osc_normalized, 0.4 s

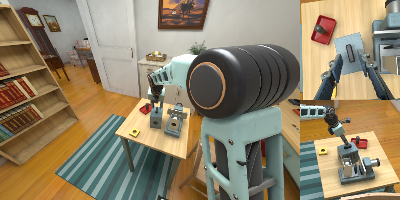R 526 341 192, 38 8 -92, 22 -98 0, 40. Camera 0 169 645, 74 32 -59, 39 -92 0

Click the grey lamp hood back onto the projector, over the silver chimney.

[0.064, 0.012, -0.181, -0.003, 0.004, -0.001, 0.88]
